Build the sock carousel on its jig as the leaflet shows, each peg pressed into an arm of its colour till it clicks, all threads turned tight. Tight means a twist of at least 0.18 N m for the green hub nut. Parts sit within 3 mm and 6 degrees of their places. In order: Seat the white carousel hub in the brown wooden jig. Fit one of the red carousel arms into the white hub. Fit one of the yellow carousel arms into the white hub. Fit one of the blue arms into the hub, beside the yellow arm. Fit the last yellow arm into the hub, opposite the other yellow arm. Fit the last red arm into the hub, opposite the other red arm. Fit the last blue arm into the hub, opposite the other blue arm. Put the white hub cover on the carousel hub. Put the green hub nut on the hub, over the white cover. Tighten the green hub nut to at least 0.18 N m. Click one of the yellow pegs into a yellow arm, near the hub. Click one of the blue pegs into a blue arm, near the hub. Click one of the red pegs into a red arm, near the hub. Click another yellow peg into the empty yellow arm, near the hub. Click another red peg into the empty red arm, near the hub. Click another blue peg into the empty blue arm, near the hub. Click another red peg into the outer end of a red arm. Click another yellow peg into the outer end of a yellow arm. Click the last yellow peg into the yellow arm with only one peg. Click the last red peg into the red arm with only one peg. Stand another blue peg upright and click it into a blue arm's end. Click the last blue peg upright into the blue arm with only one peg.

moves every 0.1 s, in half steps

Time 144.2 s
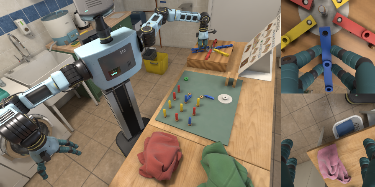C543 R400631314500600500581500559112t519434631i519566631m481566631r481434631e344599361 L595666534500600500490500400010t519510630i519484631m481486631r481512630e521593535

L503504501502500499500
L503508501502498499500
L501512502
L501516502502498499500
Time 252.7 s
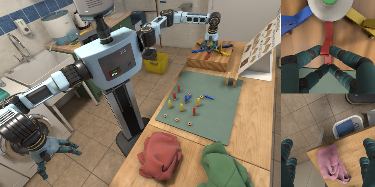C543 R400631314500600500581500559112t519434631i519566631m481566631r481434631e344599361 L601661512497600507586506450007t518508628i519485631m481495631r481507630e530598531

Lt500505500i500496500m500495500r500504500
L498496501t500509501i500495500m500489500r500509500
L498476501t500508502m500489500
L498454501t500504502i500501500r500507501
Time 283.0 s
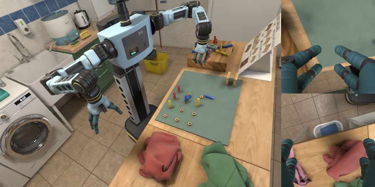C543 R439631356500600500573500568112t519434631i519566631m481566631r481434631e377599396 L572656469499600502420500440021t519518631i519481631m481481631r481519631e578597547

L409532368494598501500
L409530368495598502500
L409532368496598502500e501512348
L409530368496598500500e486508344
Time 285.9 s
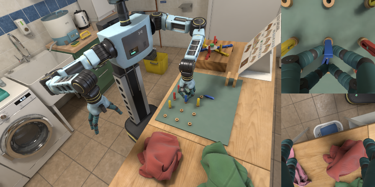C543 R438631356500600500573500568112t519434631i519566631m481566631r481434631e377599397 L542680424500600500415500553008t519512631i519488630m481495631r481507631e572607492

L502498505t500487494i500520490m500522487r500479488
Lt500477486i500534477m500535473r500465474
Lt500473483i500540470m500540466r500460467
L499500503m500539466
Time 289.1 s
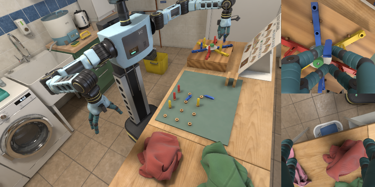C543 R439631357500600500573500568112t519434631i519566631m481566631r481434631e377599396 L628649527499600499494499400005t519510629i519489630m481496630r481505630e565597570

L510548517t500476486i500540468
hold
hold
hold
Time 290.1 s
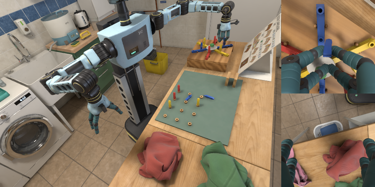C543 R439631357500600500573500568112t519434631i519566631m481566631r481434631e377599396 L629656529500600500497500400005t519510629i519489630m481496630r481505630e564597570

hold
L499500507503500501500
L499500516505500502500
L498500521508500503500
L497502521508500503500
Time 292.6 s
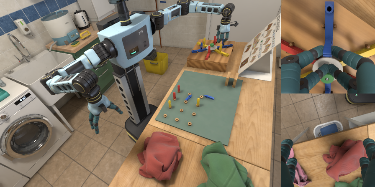C543 R439631357500600500573500568112t519434631i519566631m481566631r481434631e377599396 L629659533498600505497505400005t519509629i519488630m481496630r481505630e565597569

hold
L498496501
hold
hold
L498500501t500487494i500523488m500523486r500477487
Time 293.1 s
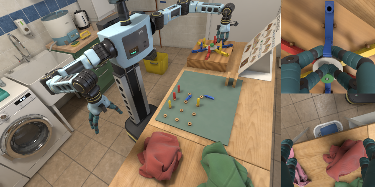C543 R439631357500600500573500568112t519434631i519566631m481566631r481434631e377599396 L629659533497600505497505400005t519510629i519488630m481496630r481505630e565597569

L498502501t501500500i500499500m500501500r500501500
L498504501t500502500i500498500m500498500r500502500
Lt500504500i500496500m500496500r500504500
Lt499507500i500495499m500489499r500509499
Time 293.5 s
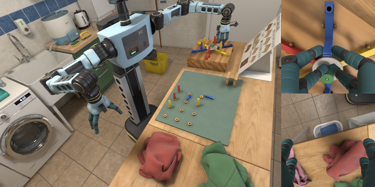C543 R439631357500600500573500568112t519434631i519566631m481566631r481434631e377599396 L629659533497600505497505400012t519513629i519485631m481492631r481509631e565597569

L498496501t500508501i500494500m500489500r500509500
L498476501t500504501i500498500m500491500r500508500
L497456499t500501501
L491438495500504500500
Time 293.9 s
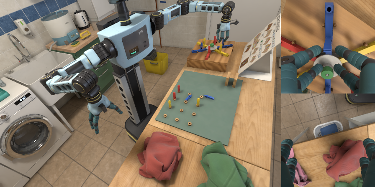C543 R439631357500600500573500568112t519434631i519566631m481566631r481434631e377599396 L629656533498600505497505400021t519519630i519481631m481483631r481518631e565597570

L483432488500508500500
L463446467498520501500
L439470444498534501500
L414488418497548503500
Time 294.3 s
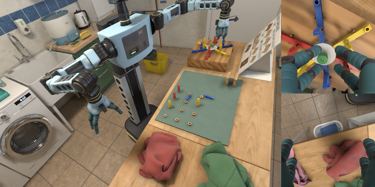C543 R439631357500600500573500568112t519434631i519566631m481566631r481434631e377599396 L623647526499600505484505401020t519518630i519482631m481482631r481518631e564596571

L397498404497558503500
L385504394497564503500
L382510391497566503500
L382516391495566504500
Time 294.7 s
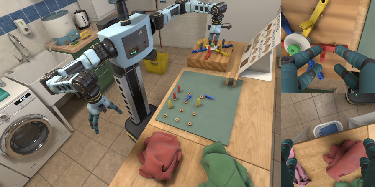C543 R439631357500600500573500568112t519434631i519566631m481566631r481434631e377599396 L606647511500600505453504412020t519518630i519482631m481482631r481518631e563596571

L382522391495566504500
L385526392495566504500
L385528392495566504500
L383530393495566504500e549510429
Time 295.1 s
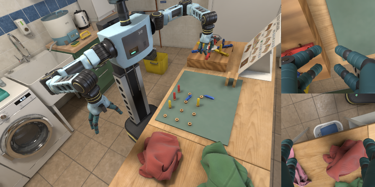C543 R439631357500600500573500568112t519434631i519566631m481566631r481434631e377599396 L585652490500600503420502440020t519518630i519482631m481482631r481518631e569597565

L382530391495566504500e551508415
L383530393497566503500
L383530393497566503500
L385530392496566502500
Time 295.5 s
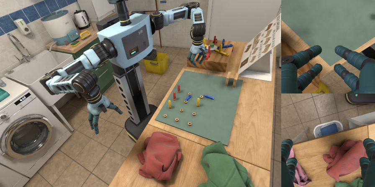C543 R439631356500600500573500568112t519434631i519566631m481566631r481434631e377599396 L565657472500600503403500475020t519518630i519482631m481482631r481518631e577599548

L385528392496566502500
L383528393496568502500
L383530393496566502500e503522347
L383530393496566502500e489516347
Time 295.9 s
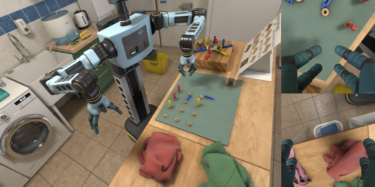C543 R438631356500600500573500568112t519434631i519566631m481566631r481434631e377599396 L546662453500600502401500513020t519518630i519482631m481482631r481518631e581603523

L385530394496564502500
L394530403496560502500
L408530419496552502500
L435536444496536502500
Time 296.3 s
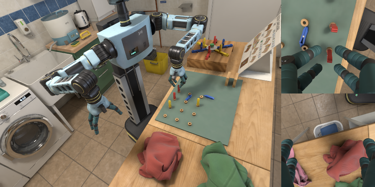C543 R438631356500600500573500568112t519434631i519566631m481566631r481434631e377599396 L529667437501600502411500545020t519518630i519482631m481482631r481518631e575606499

L462538469496522502500
L483530488496510502500
hold
hold
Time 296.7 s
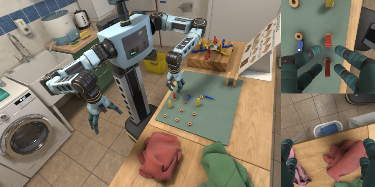C543 R438631356500600500573500568112t519434631i519566631m481566631r481434631e377599396 L526672434500600500414500551020t519518630i519482631m481482631r481518631e572609494

hold
hold
L499518503
L499534503500502500500t500497500i500504500m500505500r500496500
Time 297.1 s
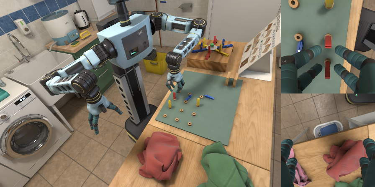C543 R438631356500600500573500568112t519434631i519566631m481566631r481434631e377599396 L526673434500600500414500551020t519518630i519482631m481482631r481518631e572609494

L499546503
L499544503t500497500r500496500
L501530502t500497500i500504500m500505500r500496500
Lt500497500m500505500r500496500
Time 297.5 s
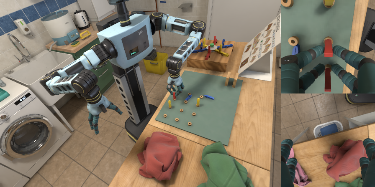C543 R438631356500600500573500568112t519434631i519566631m481566631r481434631e377599396 L526680434500600501415500552011t519514630i519487631m481488631r481513631e572612493

Lt500497500i500504500m500505500r500496500
L499502503t500496500i500501500m500505500r500496500
Lt500502500i500499500m500505500r500496500
Lm500504500r500496500
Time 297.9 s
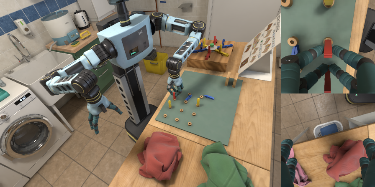C543 R438631356500600500573500568112t519434631i519566631m481566631r481434631e377599396 L525680434500600500415500552011t519514631i519486631m481494631r481509631e571612494

Lt500502500r500496500
Li500501500m500501500r500499500
Lt500489495i500517492m500517490r500484491
L500498504t500496500i500504500m500502499r500496499
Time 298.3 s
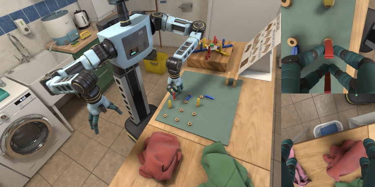C543 R438631356500600500573500568112t519434631i519566631m481566631r481434631e377599396 L525681434500600500415500552007t519513630i519489630m481495630r481507630e571612494

Lt500498499i500505498m500507497r500493497
L502498504t500487494i500521489m500523486r500477487
L502498504t500476486i500536475m500536471r500464472
Lt500473484i500539470m500539466r500461467
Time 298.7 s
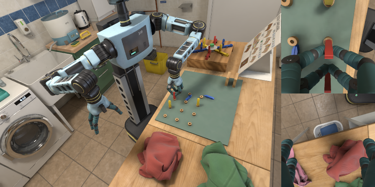C543 R438631356500600500573500568112t519434631i519566631m481566631r481434631e377599396 L526680434500600500415500552005t519511629i519490630m481496630r481506630e572612494

Lt500475485
hold
hold
L500476504
L503452507500498500500
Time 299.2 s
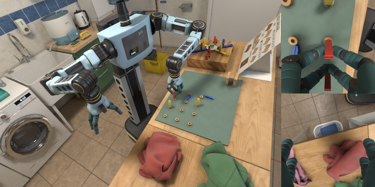C543 R438631356500600500573500568112t519434631i519566631m481566631r481434631e377599396 L526678434500600500415500552005t519511629i519490630m481496630r481506630e572612494

L515424524500486500500
L533410542500470500500
L554404570500452500500
L571408593500436500500
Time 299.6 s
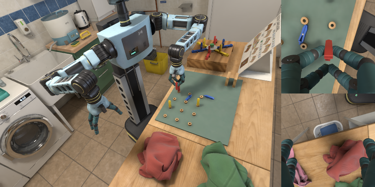C543 R438631356500600500573500568112t519434631i519566631m481566631r481434631e377599396 L532664441500600499406500535005t519511629i519490630m481496630r481506630e576606501

L585426613500424500500
L594444624503416501500
L599458629503410501500
L600464632503408501500
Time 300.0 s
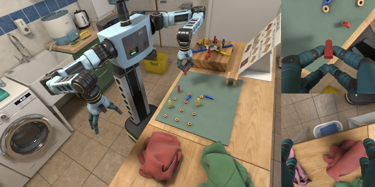C543 R438631356500600500573500568112t519434631i519566631m481566631r481434631e377599396 L548654462499600498401499487005t519511629i519490630m481496630r481506630e581601528

L598466633503408501500
L598466633504408500500
L598464633504408498500
L600464632504408498500
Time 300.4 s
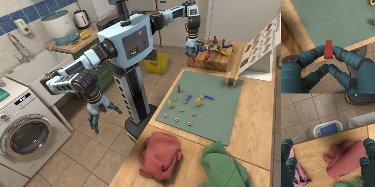C543 R438631357500600500573500568112t519434631i519566631m481566631r481434631e377599396 L565648484500600499422499438005t519511629i519490630m481496630r481506630e573598557

L599464630502408499500
L599466630503410501500
L600466632503410501500
L598466633503408501500e430498563
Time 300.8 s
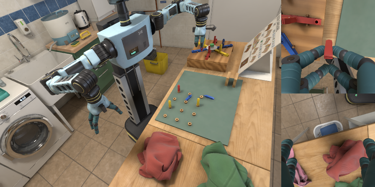C543 R438631357500600500573500568112t519434631i519566631m481566631r481434631e377599396 L582642505499600499464499407005t519511629i519490630m481496630r481506630e558595576

L600468632504408498500e440504547
L598474633504408498500e452506535
L601484634504408498500e464500523
L602492636502406499500e474498516
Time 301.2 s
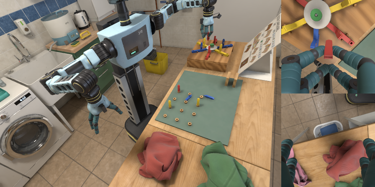C543 R439631357500600500573500568112t519434631i519566631m481566631r481434631e377599396 L599638527500600499518499402005t519511629i519490630m481496630r481506630e549596583

L600498637502406499500e488498508
L599502635502408499500e498500501
L590512624504416498500
L580528608504424498500
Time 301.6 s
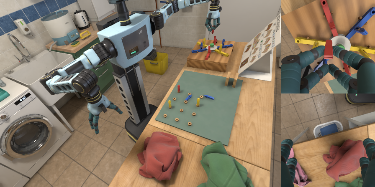C543 R439631357500600500573500568112t519434631i519566631m481566631r481434631e377599396 L616639549499600499565500424005t519511629i519490630m481496630r481506630e548596584

L569558594504434498500
L559582581503444497500
L543586560503460497500
L525572539503474497500
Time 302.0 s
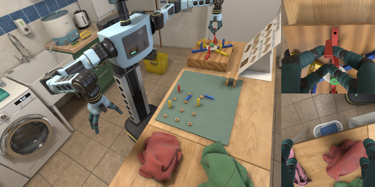C543 R439631357500600500573500568112t519434631i519566631m481566631r481434631e377599396 L626652561499600499585500447005t519511629i519490630m481496630r481506630e552595582

L511544519
hold
hold
hold
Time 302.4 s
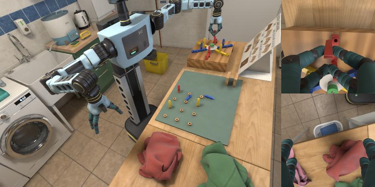C543 R439631357500600500573500568112t519434631i519566631m481566631r481434631e377599396 L627656563500600500586500450005t519511629i519490630m481496630r481506630e552595581

hold
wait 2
L496498500t500476486i500539469
hold
hold
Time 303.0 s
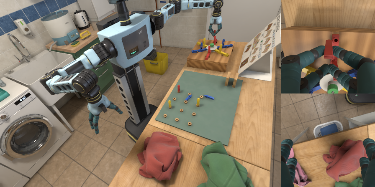C543 R439631357500600500573500568112t519434631i519566631m481566631r481434631e377599396 L626656563500600500586500450005t519511629i519490630m481496630r481506630e552595581

hold
L505502496499500503500
L514504492500500504500
L518506487500502504500
L518506487500502504500
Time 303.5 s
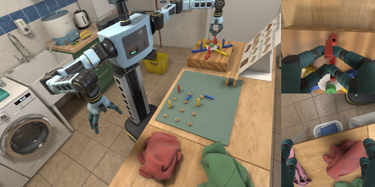C543 R439631357500600500573500568112t519434631i519566631m481566631r481434631e377599396 L628656562498600500586501450005t519511629i519490630m481496630r481506630e555596579

L512506492
L505504498
L500504500500500500500
L498504501
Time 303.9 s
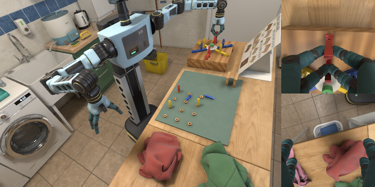C543 R439631357500600500573500568112t519434631i519566631m481566631r481434631e377599396 L630657560497600500586503449005t519511629i519490630m481496630r481506630e557596577

L498510501
L498514501
L498516501
L498520501
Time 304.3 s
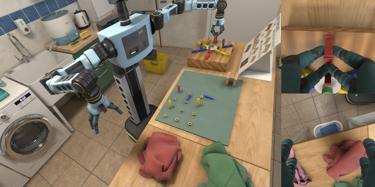C543 R439631357500600500573500568112t519434631i519566631m481566631r481434631e377598396 L630659560497600500586503449005t519511629i519490630m481496630r481506630e558596577

L498524501
L499526503
hold
hold
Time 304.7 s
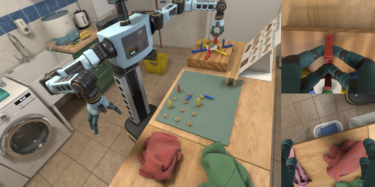C543 R438631356500600500573500568112t519434631i519566631m481566631r481434631e377598396 L630661560497600500586502449005t519511629i519490630m481496630r481506630e558596577

Lt500475485i500538471
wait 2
L501508502
L501500502
L501496502
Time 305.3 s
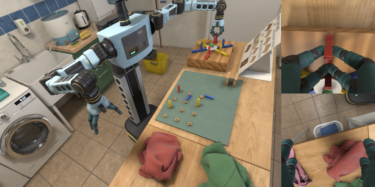C543 R438631356500600500573500568112t519434631i519566631m481566631r481434631e377599396 L630661560497600501586503449005t519511628i519490630m481496630r481506630e558596577

L499492503
L499492503
hold
hold
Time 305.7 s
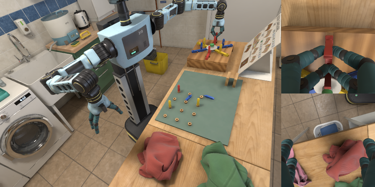C543 R439631357500600500573500568112t519434631i519566631m481566631r481434631e377599396 L630660560496600500586503449005t519511628i519490630m481496630r481506630e558596577

hold
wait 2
L498500501t500487494i500522488m500522486r500478487
L498504501t500501500i500501500m500499500r500499500
Lt500502500i500498500m500498500r500502500
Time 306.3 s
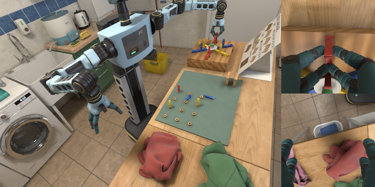C543 R439631357500600500573500568112t519434631i519566631m481566631r481434631e377599396 L630660561496600500586503449008t519513629i519489630m481494631r481507631e558596577

Lt500503500i500496500m500496500r500504500
Lt500503500i500496500r500504500
L497496499m500498500
L496476502i500498500m500491500r500508500
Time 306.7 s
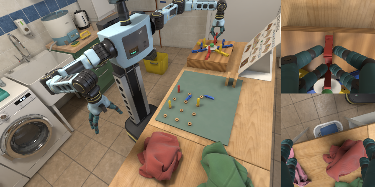C543 R439631357500600500573500568112t519434631i519566631m481566631r481434631e377599396 L630660560496600500586503449015t519516629i519485631m481491631r481511631e558596577

L496454500t500501501i500498500m500491500
L494434496i500498500m500492500r500506500e496502506
L491426484t500501501i500498500e497504503
L479442459t500501501r500502500
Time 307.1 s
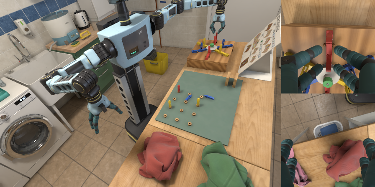C543 R439631357500600500573500568112t519434631i519566631m481566631r481434631e377599396 L629651560497600500586503449018t519517630i519483631m481483631r481517631e557596578

L464466431500502500500t500501501
L447486399t500501501
L434496376500504500500
L428502362
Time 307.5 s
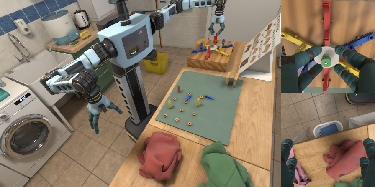C543 R439631357500600500573500568112t519434631i519566631m481566631r481434631e377598396 L621647542498600501585502448020t519518631i519482631m481482631r481518631e555596579

L425504356498504501500
L424504354498504501500
L423506355498504501500
L423508355498504501500
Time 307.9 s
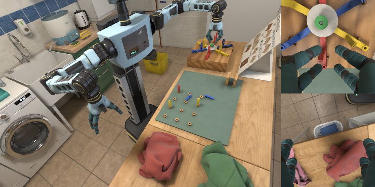C543 R439631357500600500573500568112t519434631i519566631m481566631r481434631e377598396 L608648517498600501584502446020t519518631i519482631m481482631r481518631e559595576

L423512357496504502500
L425518356496504502500
L425524356498504501500
Re499500498 L423526357498504501500e560510411
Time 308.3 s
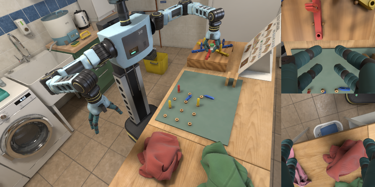C543 R439631357500600500573500568112t519434631i519566631m481566631r481434631e377599396 L596651493499600501583502444020t519518631i519482631m481482631r481518631e568597566

L423526357498506501500e559508398
L424526359e554506387
L426526358497504499500
L426526358497504499500
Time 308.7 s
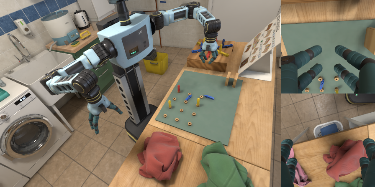C543 R439631357500600500573500568112t519434631i519566631m481566631r481434631e377599396 L584655468499600501582501442020t519518631i519482631m481482631r481518631e578598547

L425526356497504499500
L423528357497504499500
L423528357497504499500
L424528359497504499500
